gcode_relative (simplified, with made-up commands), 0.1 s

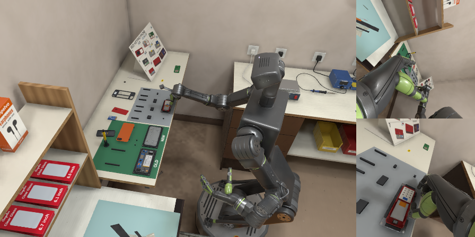R 606 -235 26, 24 7 -97, 26 -97 0, 27, tips 16 18 107, 16 76 107, 6 44 74, -10 41 66, -21 39 59. L 119 347 266, 57 -77 28, -81 -49 32, 96, tips 15 12 123, 21 -106 124, 4 -106 125, -13 -107 122, -28 -104 102. Base. Camera 19 984 1193, 29 -65 -70, -91 -42 2

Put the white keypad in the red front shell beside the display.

T1 G91 G1 X0.9 Y1.2 Z1.1 A1.4 B1.0 C0.3 S24.8
T1 M100 (thumb) 1.2 3.4 0.0
T1 M100 (index) 0.7 -3.0 0.0
